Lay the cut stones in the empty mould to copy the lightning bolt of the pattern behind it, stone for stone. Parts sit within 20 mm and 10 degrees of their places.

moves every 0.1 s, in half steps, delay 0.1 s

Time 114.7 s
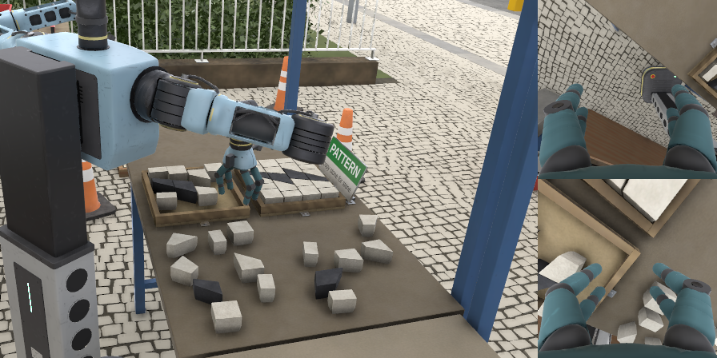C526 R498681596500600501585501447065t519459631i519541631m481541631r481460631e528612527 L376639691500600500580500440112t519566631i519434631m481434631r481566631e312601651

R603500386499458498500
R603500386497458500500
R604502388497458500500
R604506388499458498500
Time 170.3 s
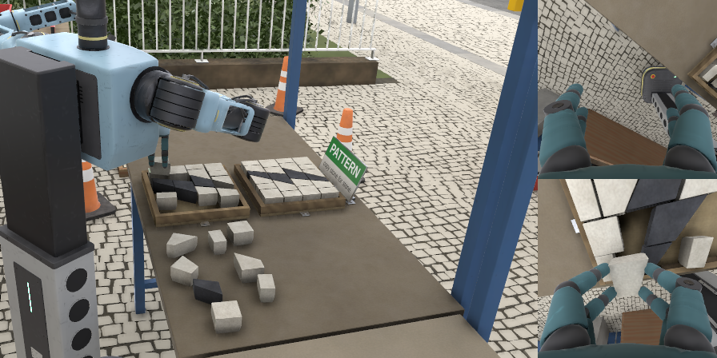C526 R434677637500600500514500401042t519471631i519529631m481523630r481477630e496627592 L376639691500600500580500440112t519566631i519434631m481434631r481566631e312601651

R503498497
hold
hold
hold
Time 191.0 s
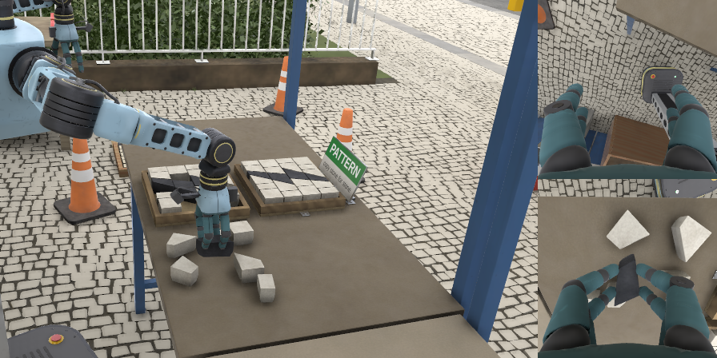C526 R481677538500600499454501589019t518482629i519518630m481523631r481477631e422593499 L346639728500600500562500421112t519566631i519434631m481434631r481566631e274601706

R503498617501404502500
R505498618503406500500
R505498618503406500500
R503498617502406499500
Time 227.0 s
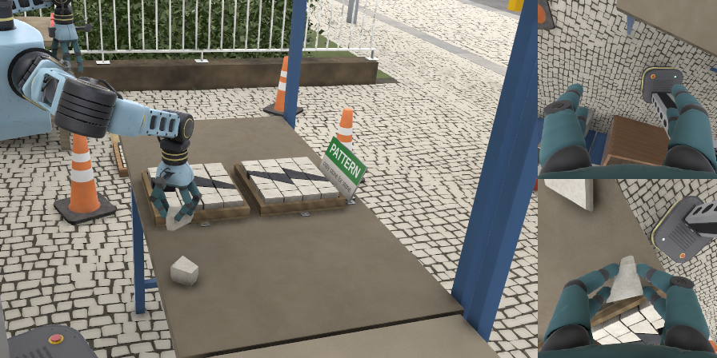C526 R455677568500600500401500513019t519483630i519518630m481529631r481469631e428595502 L346639728500600500562500421112t519566631i519434631m481434631r481566631e275602706

R477496592500406500500
R474498591502404499500
R474498591502404499500
R474498591502406499500e558558566
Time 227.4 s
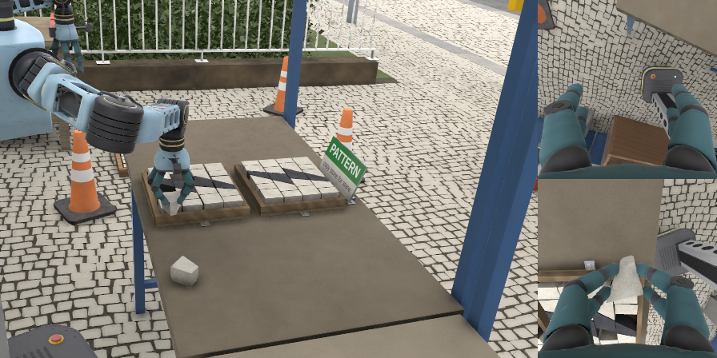C526 R451676584500600500410500456019t519483630i519518630m481529631r481469631e438605511 L346639728500600500562500421112t519566631i519434631m481434631r481566631e274602706

R476498593500406500500e557552572
R477498592501406502500
R477500592501406502500
R476500590502406499500
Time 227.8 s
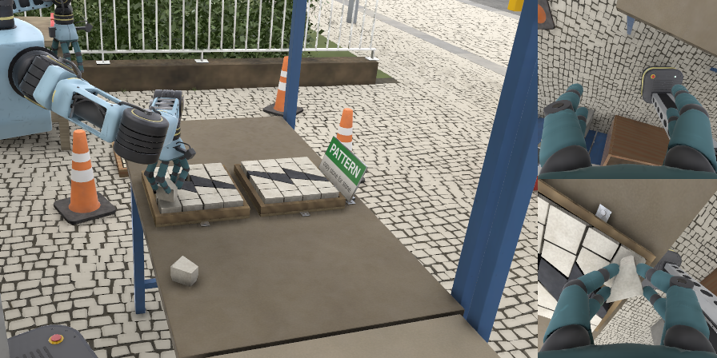C526 R447676598500600499442499418019t519483630i519518630m481529631r481469631e446612521 L346639728500600500562500421112t519566631i519434631m481434631r481566631e274601706

R476500590502406499500
R478500586502412499500
R482500559501438502500
R490498529503468500500
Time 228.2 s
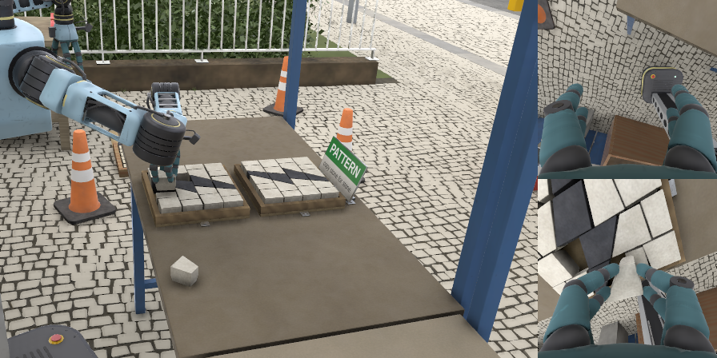C526 R443677615500600499497499400019t519483630i519518630m481529631r481469631e452621539 L346639728500600500562500421112t519566631i519434631m481434631r481566631e274601706

hold
R499498498502498499500
hold
R499498498
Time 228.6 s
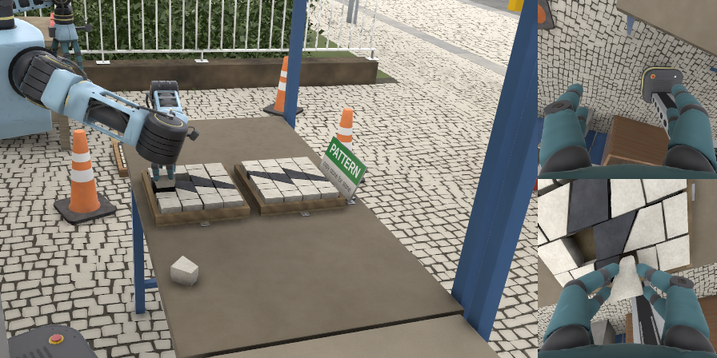C526 R442677616500600500502500400019t519483630i519518630m481529631r481469631e453621540 L346639728500600500562500421112t519566631i519434631m481434631r481566631e274601706

R499500498
R497510497
R499522496501500502500
R499534496
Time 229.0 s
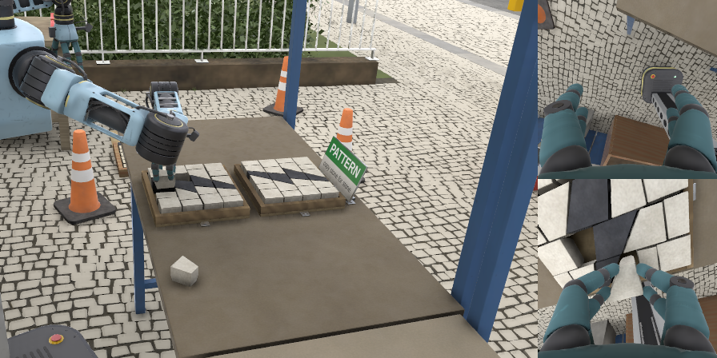C526 R442678616500600500502500400019t519483630i519518630m481529631r481469631e452621540 L346639728500600500562500421112t519566631i519434631m481434631r481566631e274601706

R500540497
R499534498
R499524498
R499512498
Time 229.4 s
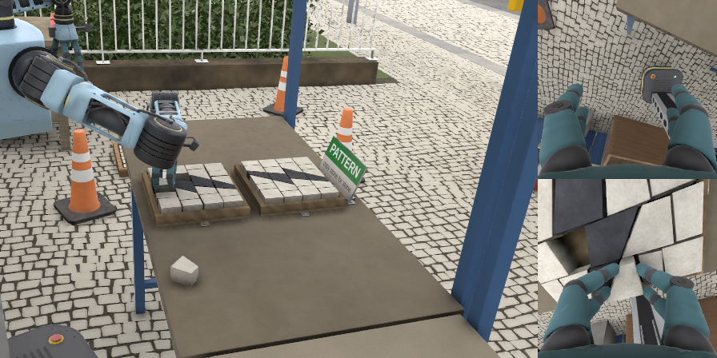C526 R442685616500600500502500400019t519483630i519518630m481529631r481469631e452623540 L346639728500600500562500421112t519566631i519434631m481434631r481566631e274601706

hold
hold
hold
Rt500507498i500487496m500480495r500520495
R499498498500498500500t500502499i500496499m500493499r500507499
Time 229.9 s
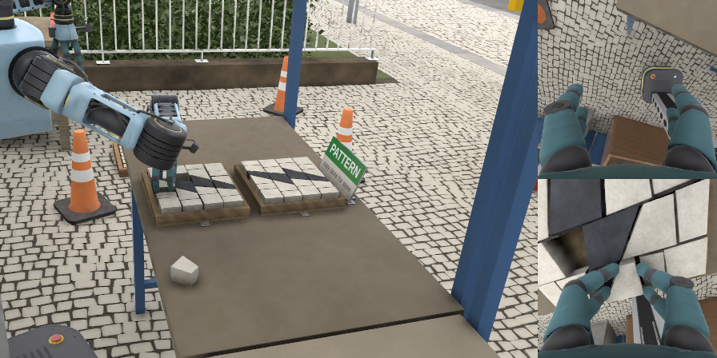C526 R442686616500600500502500400019t519483630i519518630m481529631r481469631e451624540 L346639728500600500562500421112t519566631i519434631m481434631r481566631e274601706

Rt500499500i500501500m500501500r500499500
Rt500497500i500503500m500503500r500497500
Rt500496500i500505500m500505500r500495500
R499496498t500479501i500520501m500516500r500484500
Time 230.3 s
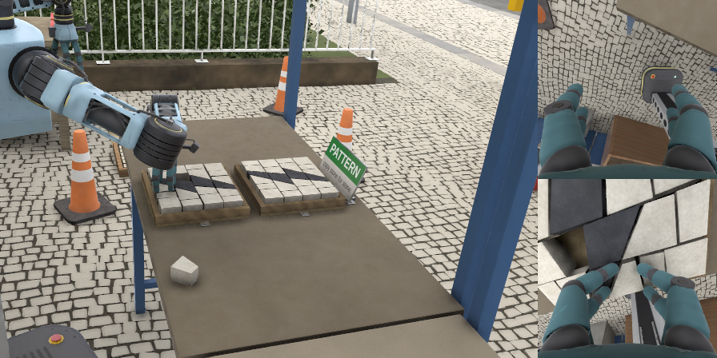C526 R442686616500600500503500400025t519480630i519521630m481532631r481466631e451624540 L346639728500600500562500421112t519566631i519434631m481434631r481566631e274601706

R499484498t500477501i500522501m500515500
R499472493500504500500m500508499r500492499
R507474471500532500500t500492500r500500499
R514484444499564498500
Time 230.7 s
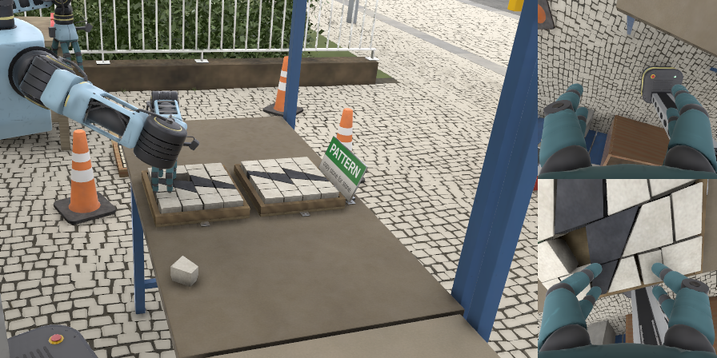C526 R442683616500600500501500400067t519458631i519541631m481544631r481453631e452623540 L346639728500600500562500421112t519566631i519434631m481434631r481566631e274601706

R517494426500588500500i500502500r500502500
R517500421500594500500
R519500419500596500500
R519500419498596501500
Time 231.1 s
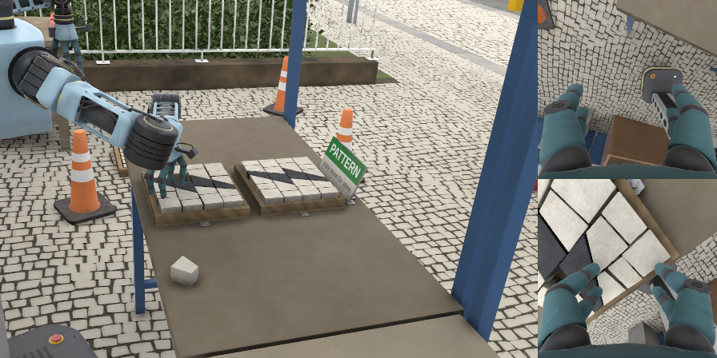C526 R446682602500600501446501416070t519457631i519543631m481544631r481456631e447618526 L346639728500600500562500421112t519566631i519434631m481434631r481566631e274601706

R519500419498596501500
R517500421500594500500
R520498421500594500500
R517498421500594500500
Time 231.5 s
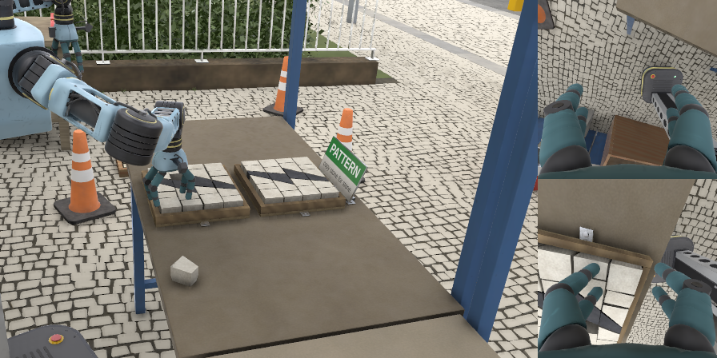C526 R450682588500600501409500459071t519457631i519543631m481544631r481456631e441609514 L346639728500600500562500421112t519566631i519434631m481434631r481566631e274601706

R517498421498594501500
R519500419498594501500
R520500421498596501500
R520500421500596500500e453456466
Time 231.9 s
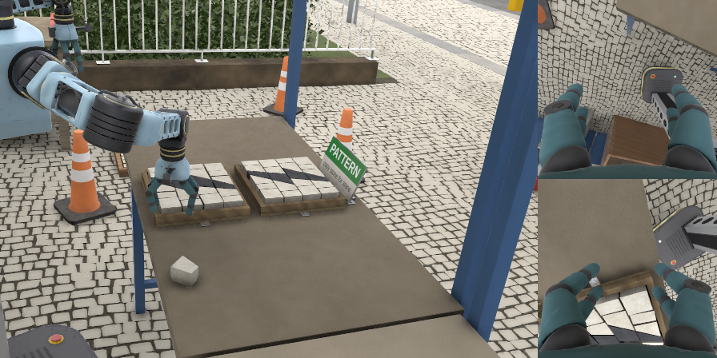C526 R454682576500600500400500508071t519457631i519543631m481544631r481456631e436602508 L346639728500600500562500421112t519566631i519434631m481434631r481566631e274601706

R517500421499596498500
R517498421500594500500
R517498421500594500500
R519498422500594500500
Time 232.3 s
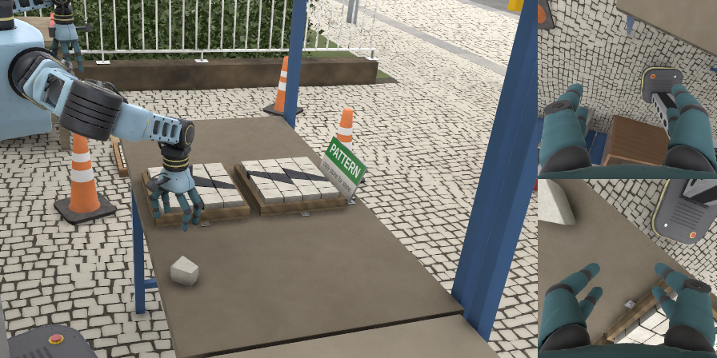C526 R457682563500600501421500562071t519457631i519543631m481544631r481456631e427594502 L346639728500600500562500421112t519566631i519434631m481434631r481566631e274601706

R519500422500594500500
R519500419498594501500e460476484
R517500421498594501500
R517500421500594500500
